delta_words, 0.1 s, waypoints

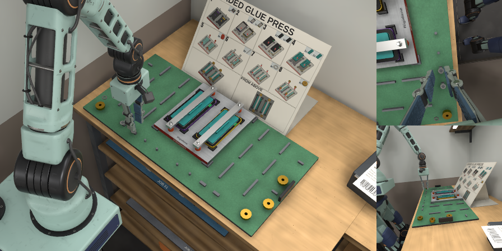R -144 1065 867, 0 100 0, -56 0 -83, 24. Base. Camera 1137, 1 78 62, 100 -1 0

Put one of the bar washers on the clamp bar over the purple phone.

R left 8 down 6 away 3 tipaway 0 B500500499
